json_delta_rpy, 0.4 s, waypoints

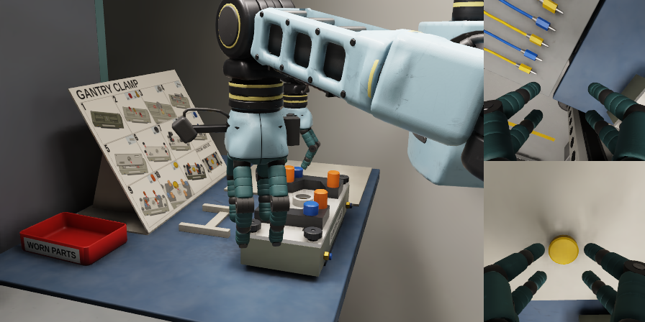R 355 -317 51, -1 1 -100, -99 11 1, 43, tips 19 -29 131, 19 30 131, -19 29 131, -19 -30 131. L 328 316 149, 0 0 -100, 34 -94 0, 52, tips 18 34 131, 19 -34 131, -19 -34 131, -19 34 131. Base. Camera 225 847 370, 21 -94 -26, -98 -22 0

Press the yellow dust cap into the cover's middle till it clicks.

{"right": {"position": {"x": 0.8, "y": 0.5, "z": -7.9}, "rotation": {"roll": -0.6, "pitch": -0.7, "yaw": 0.0}, "thumb": {"thumb_x": 0.0, "thumb_y": -0.8, "thumb_z": -0.2}, "index": {"index_x": 0.0, "index_y": 0.1, "index_z": -0.1}, "middle": {"middle_x": 0.0, "middle_y": -0.4, "middle_z": 0.1}, "ring": {"ring_x": 0.0, "ring_y": 0.6, "ring_z": 0.1}}, "left": {"position": {"x": -0.2, "y": 0.2, "z": -0.1}, "rotation": {"roll": 0.0, "pitch": 0.1, "yaw": 0.0}, "thumb": {"thumb_x": 0.0, "thumb_y": 0.1, "thumb_z": 0.0}, "index": {"index_x": 0.0, "index_y": 0.3, "index_z": 0.0}, "ring": {"ring_x": 0.0, "ring_y": 1.0, "ring_z": 0.0}}, "base": {"forward": 0.1, "left": 0.0, "turn_left": 0.0}}
